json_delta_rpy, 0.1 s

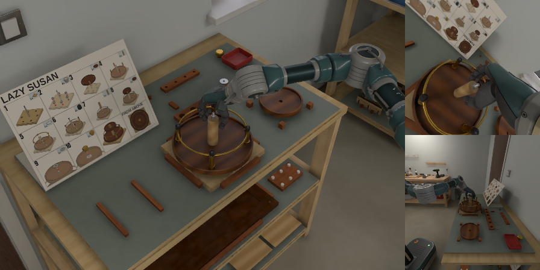R 345 -664 151, 1 -3 -100, 38 -92 3, 42, tips 15 18 124, 24 75 125, 6 75 125, -10 40 64, -22 39 58. Base. Camera 829 196 1066, -33 -63 -70, -89 46 0

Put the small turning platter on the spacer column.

{"arm": {"position": {"x": -9.2, "y": -2.0, "z": 4.5}, "rotation": {"roll": 0.9, "pitch": -0.5, "yaw": -2.0}}}
